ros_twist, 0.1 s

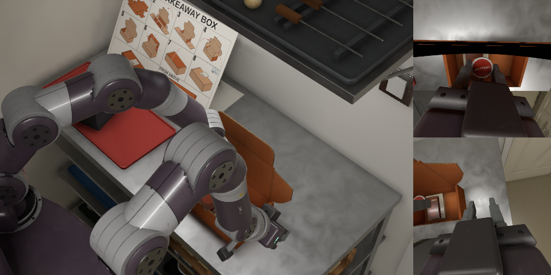R 468 -199 160, 61 0 -79, 0 -100 0, 33. L 515 10 107, 21 -3 -98, -17 -99 -1, 47. Base. Camera -165 -621 1311, 46 47 -75, 71 -71 0

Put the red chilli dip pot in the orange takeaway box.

right_twist: {linear: {x: 0.000, y: -0.004, z: -0.001}, angular: {x: 0.00, y: 0.00, z: 0.00}}
right_gripper: {position: 0.033}
left_twist: {linear: {x: 0.015, y: -0.142, z: -0.007}, angular: {x: 0.00, y: 0.00, z: 0.00}}
left_gripper: {position: 0.045}
cmd_vel: {linear: {x: 0.000, y: 0.000}, angular: {z: 0.00}}
